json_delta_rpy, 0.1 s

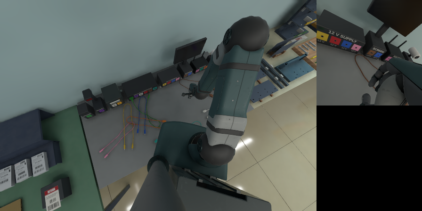R 446 67 96, -7 3 -100, 99 7 -7, 10, tips 18 30 106, 18 64 107, 6 44 74. Base. Head 15 69. Camera -6 187 903, 35 9 -93, 25 -97 0

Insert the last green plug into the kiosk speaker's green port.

{"arm": {"position": {"x": -3.1, "y": 12.5, "z": 0.0}, "rotation": {"roll": -1.5, "pitch": -1.1, "yaw": 4.4}}}
